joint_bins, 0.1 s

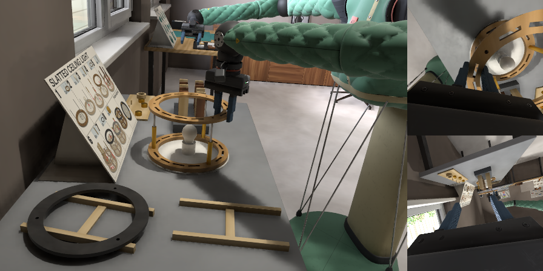R joints 52 81 -62 93 -30 67 90, 702 -524 973, 15 89 -42, -99 17 1, 66. L joints 84 64 -94 122 83 -83 -67, 641 308 915, 0 0 -100, 82 -58 0, 28. Torso joints 667. Camera 791 1214 1259, -10 -91 -41, -99 8 8

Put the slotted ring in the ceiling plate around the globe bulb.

128 128 128 128 128 128 128 154 128 128 128 128 128 128 128 36 128
